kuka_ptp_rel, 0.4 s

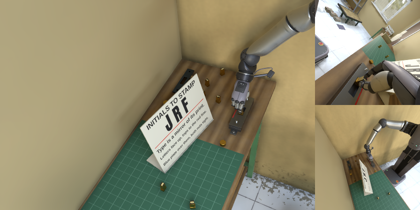R joints 107 36 17 75 12 -46 -122, 496 -213 53, 1 2 -100, 9 100 2, 1, tips 13 30 105, 14 50 106, 5 37 54, -9 35 48. Torso joints 832. Base. Camera 337 606 1023, 36 -57 -74, -90 -41 -13

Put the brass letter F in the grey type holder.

PTP_REL {A1 -0.34, A2 -0.11, A3 0.20, A4 -0.10, A5 0.06, A6 0.19, A7 -0.05}
GRIP(0.0)
